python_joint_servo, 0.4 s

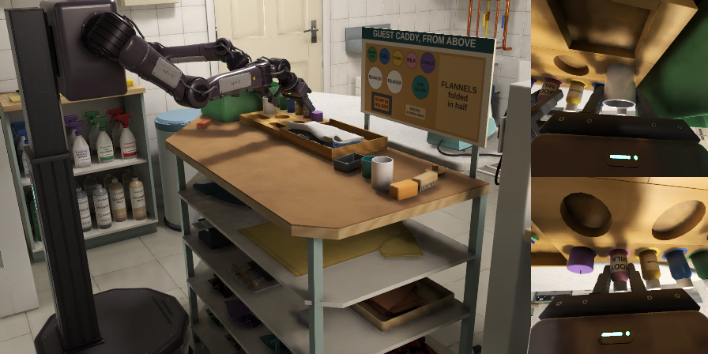R joints 47 -11 -11 48 5 -57 0, 786 -54 65, 63 11 -77, -18 98 -1, 30. L joints 61 20 -60 69 -49 -55 104, 716 97 72, 64 6 -76, -9 100 0, 54. Torso joints 751. Base. Camera -288 -1737 528, 44 83 -34, 88 -48 -4
right.servo_j([0.828, -0.189, -0.186, 0.843, 0.092, -0.987, -0.008])
right.gripper.move(0.030)
left.servo_j([1.060, 0.349, -1.053, 1.204, -0.854, -0.963, 1.815])
left.gripper.move(0.054)
torso.move(0.751)
base.move(0.000, 0.000, 0.000)

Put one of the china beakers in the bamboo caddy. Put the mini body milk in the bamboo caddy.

right.servo_j([0.827, -0.189, -0.186, 0.838, 0.091, -0.981, -0.008])
right.gripper.move(0.027)
left.servo_j([1.058, 0.350, -1.057, 1.202, -0.846, -0.960, 1.812])
left.gripper.move(0.051)
